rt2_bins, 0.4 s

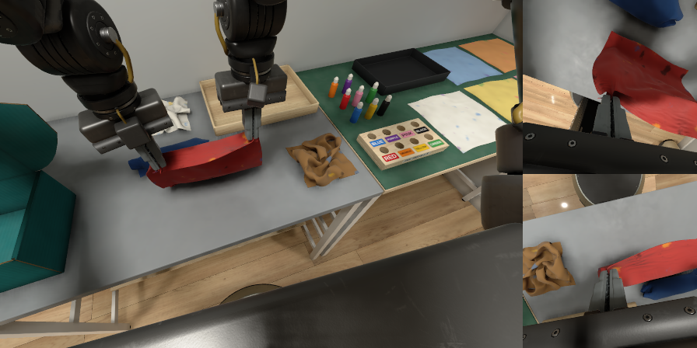R 438 -76 201, -6 4 -100, -11 99 5, 2. L 411 110 195, -5 -5 -100, 29 -96 4, 2. Base. Head -14 55. Camera 120 -17 514, 56 -14 -82, -24 -97 0

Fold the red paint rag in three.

0 99 125 103 128 123 128 245 100 125 104 129 123 128 246 128 128 128 128 128
